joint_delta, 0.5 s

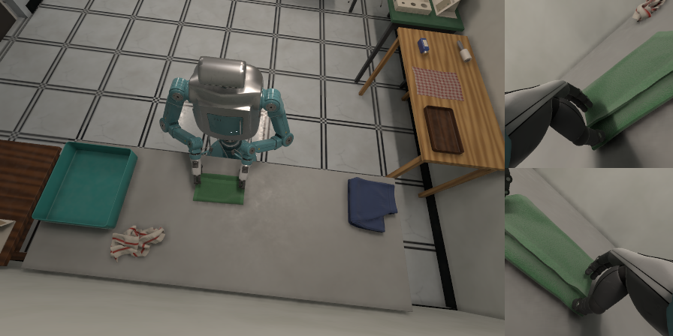R joints 13 27 -41 132 -9 -82 48, 416 -125 836, 17 5 -98, 98 3 18, 54, tips 15 12 124, 21 82 125, 4 82 125. L joints 15 27 -43 132 -10 -85 53, 415 126 836, 17 -6 -98, -99 -4 -17, 52, tips 15 -13 124, 21 -80 126, 4 -81 126. Torso joints 290. Base. Camera 890 155 2195, -39 2 -92, -9 99 6

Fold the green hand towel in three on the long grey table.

R513502501508537461498520t500490500i500510500m500510500 L515500501508538462496520t500511500i500489500m500489500 B500500500
